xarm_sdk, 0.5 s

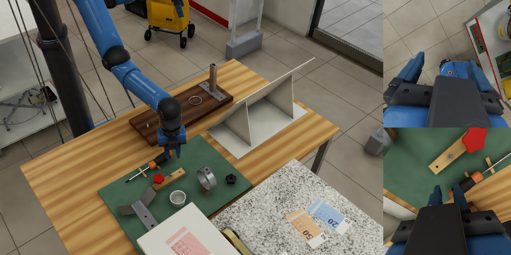R 351 -656 86, 0 1 -100, -100 -3 0, 27. L 484 215 183, 26 0 -97, -12 -99 -3, 94. Base. Camera 316 -1479 1073, 9 69 -72, 99 -14 -1
right.set_servo_cartesian([351.0, -655.9, 86.3, 179.8, 0.6, -88.5])
right.set_gripper_position(243)
left.set_servo_cartesian([484.5, 215.4, 183.1, -178.2, -14.8, -7.2])
left.set_gripper_position(850)
base.move(0.0, 0.0, 0.0)

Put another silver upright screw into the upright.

right.set_servo_cartesian([337.5, -700.2, 64.5, 179.7, 0.1, -90.5])
left.set_servo_cartesian([484.6, 215.7, 183.0, -178.1, -14.7, -7.2])
base.move(-0.1, 0.0, 0.0)
